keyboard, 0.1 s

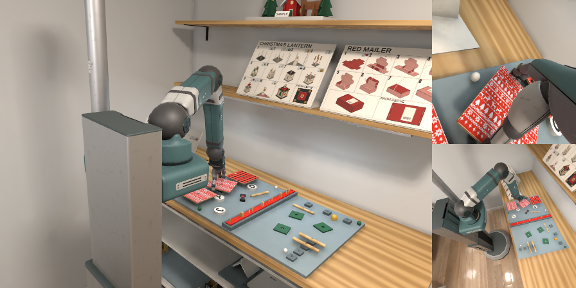R 43 672 1446, 1 100 -1, 29 0 96, 96, tips 16 -21 118, 21 116 118, 4 113 120. Base. Camera 1582, 2 30 95, 100 -5 0

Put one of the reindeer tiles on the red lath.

> d1 r8 s3 thumb -1 -1 0 middle 0 -1 1
